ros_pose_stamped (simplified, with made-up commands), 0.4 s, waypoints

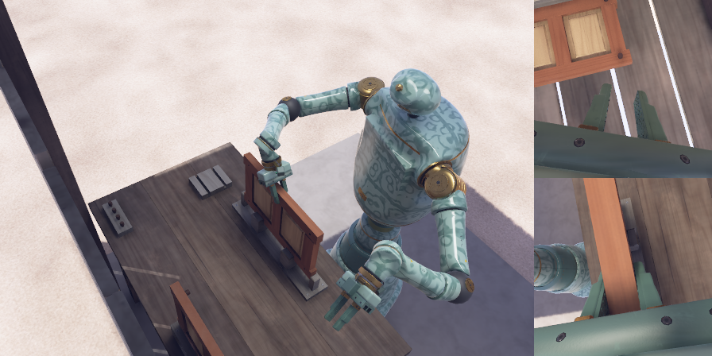R 485 -9 1121, -11 48 -87, 97 24 1, 28. L 555 513 1265, 79 33 -52, -10 90 42, 30. Base. Camera 936 914 2388, -26 -61 -75, -94 35 4
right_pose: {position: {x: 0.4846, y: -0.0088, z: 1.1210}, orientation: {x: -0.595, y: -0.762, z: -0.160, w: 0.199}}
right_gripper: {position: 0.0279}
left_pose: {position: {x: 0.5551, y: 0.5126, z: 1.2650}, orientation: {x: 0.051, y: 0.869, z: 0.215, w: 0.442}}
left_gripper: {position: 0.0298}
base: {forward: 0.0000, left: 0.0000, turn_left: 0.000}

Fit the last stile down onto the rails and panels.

right_pose: {position: {x: 0.4814, y: 0.0007, z: 1.1075}, orientation: {x: -0.596, y: -0.762, z: -0.158, w: 0.198}}
right_gripper: {position: 0.0175}
left_pose: {position: {x: 0.5569, y: 0.5118, z: 1.2646}, orientation: {x: 0.051, y: 0.870, z: 0.216, w: 0.441}}
base: {forward: 0.0001, left: -0.0003, turn_left: -0.002}
